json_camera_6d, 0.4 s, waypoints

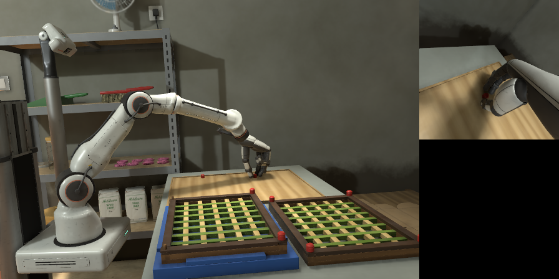R 209 154 1537, 6 99 14, 84 -13 53, 24, tips 22 44 177, 34 89 178, 9 89 178, -14 57 94, -30 55 84. Base. Camera 1171, -6 -99 -14
{"arm": {"position": [0.209, 0.154, 1.537], "rotation": [-0.543, -0.081, 0.836, 0.837, -0.129, 0.531], "gripper": 0.024, "thumb": [0.022, 0.044, 0.177], "index": [0.034, 0.089, 0.178], "middle": [0.009, 0.089, 0.178], "ring": [-0.014, 0.057, 0.094], "little": [-0.030, 0.055, 0.084]}, "base": [0.000, 0.000, 0.000]}

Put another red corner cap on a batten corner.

{"arm": {"position": [0.210, 0.158, 1.537], "rotation": [-0.550, -0.079, 0.831, 0.832, -0.133, 0.538], "gripper": 0.017, "thumb": [0.022, 0.049, 0.177], "index": [0.034, 0.085, 0.178], "middle": [0.009, 0.085, 0.177], "ring": [-0.014, 0.057, 0.094], "little": [-0.031, 0.056, 0.084]}, "base": [0.000, -0.001, 0.000]}
